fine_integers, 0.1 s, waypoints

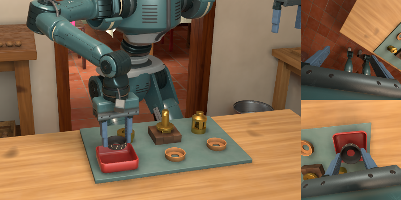R 500 -436 80, 1 0 -100, -21 -98 0, 53. L 511 211 312, 0 0 -100, 0 -100 0, 110. Base. Camera 1346 -964 605, -74 56 -38, 59 81 3
49962,-43598,8040,-31205,3374,-113,5314,51127,21065,31178,31416,20,23,11000,0,0,0

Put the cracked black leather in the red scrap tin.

50014,-43698,5294,-31199,3385,-125,5076,51139,21053,31170,31417,18,19,11000,-42,-12,-4
